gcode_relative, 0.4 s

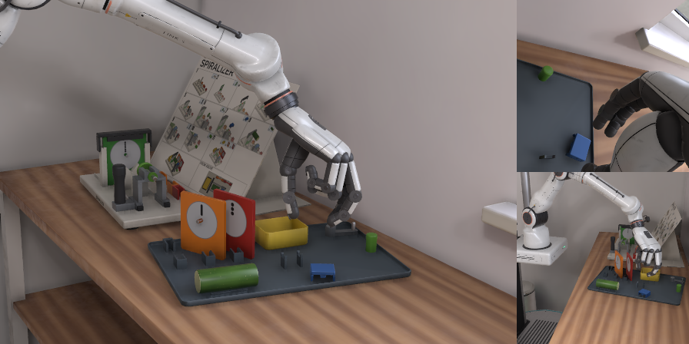R 726 -275 944, -15 -8 -99, 82 -57 -8, 51, tips 22 30 176, 34 103 178, 9 103 178, -14 57 94, -30 56 85. Base. Camera 6 -1528 1450, 42 86 -29, 90 -43 2

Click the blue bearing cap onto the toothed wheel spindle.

G91 G1 X9.4 Y-25.6 Z-47.6 A1.1 B1.6 C7.7 S51.8
